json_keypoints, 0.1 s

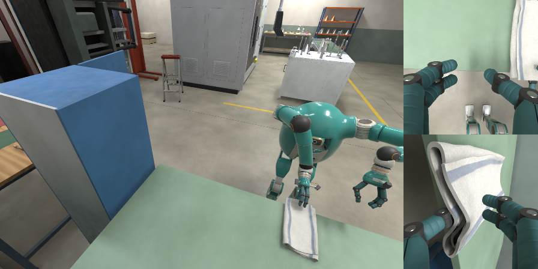R 544 -44 836, 87 0 -49, 49 0 87, 29, tips 0 -23 144, 12 23 146, -12 24 146. L 544 182 986, 43 -6 -90, -1 -100 6, 36, tips 0 27 145, 12 -26 147, -12 -26 147. Base. Camera 1303 -335 1706, -76 -30 -57, -38 93 2
{"right": {"points": [439.7, -43.9, 894.3, 532.4, -44.4, 814.3, 556.5, -44.6, 857.2], "thumb": [0.0, -22.8, 144.0], "index": [11.5, 23.5, 145.6], "middle": [-11.5, 23.6, 145.6]}, "left": {"points": [491.8, 189.1, 1094.4, 543.4, 154.3, 988.0, 544.0, 210.5, 984.8], "thumb": [0.0, 27.1, 145.5], "index": [11.5, -26.2, 146.6], "middle": [-11.5, -26.4, 146.7]}, "base": [0.0, 0.0, 0.000]}

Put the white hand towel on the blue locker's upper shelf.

{"right": {"points": [446.6, -44.3, 898.3, 538.4, -44.7, 816.6, 564.3, -45.0, 862.9], "thumb": [0.0, -26.0, 145.6], "index": [11.5, 25.3, 147.0], "middle": [-11.5, 25.2, 147.2]}, "left": {"points": [492.0, 189.0, 1094.0, 543.6, 154.3, 987.6, 544.1, 210.1, 984.4], "thumb": [0.0, 26.9, 145.5], "index": [11.5, -26.4, 146.7], "middle": [-11.5, -26.5, 146.6]}}
